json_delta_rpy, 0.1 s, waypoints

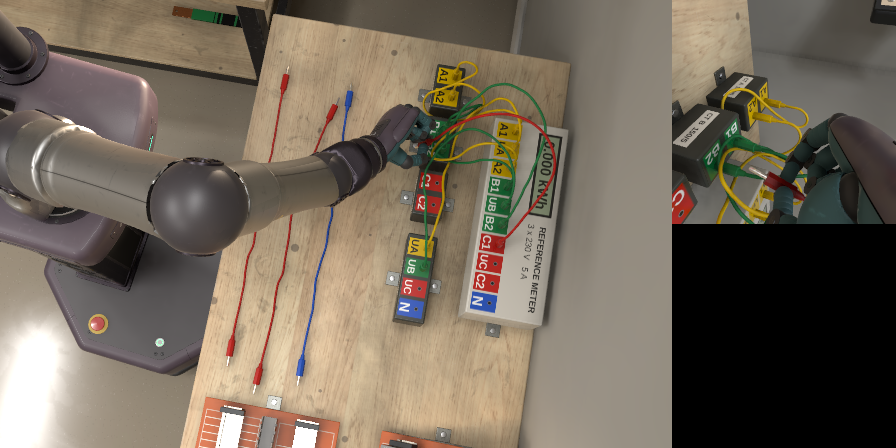R 558 236 146, 79 13 -60, -19 98 -4, 0, tips 18 38 105, 19 57 108, 6 45 63, -10 43 56, -22 42 51. Base. Camera 540 -175 1435, -7 19 -98, 96 28 -2

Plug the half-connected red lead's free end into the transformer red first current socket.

{"arm": {"position": {"x": 29.0, "y": -28.0, "z": 5.0}, "rotation": {"roll": 4.1, "pitch": -22.0, "yaw": 26.0}, "thumb": {"thumb_x": 2.2, "thumb_y": 22.9, "thumb_z": -15.9}, "index": {"index_x": 6.0, "index_y": -25.0, "index_z": -23.0}, "middle": {"middle_x": 0.0, "middle_y": -0.7, "middle_z": -0.4}, "ring": {"ring_x": -0.1, "ring_y": 0.2, "ring_z": 0.0}, "little": {"little_x": 0.4, "little_y": 0.0, "little_z": -0.1}}, "base": {"forward": 0.1, "left": 0.1, "turn_left": 0.0}}
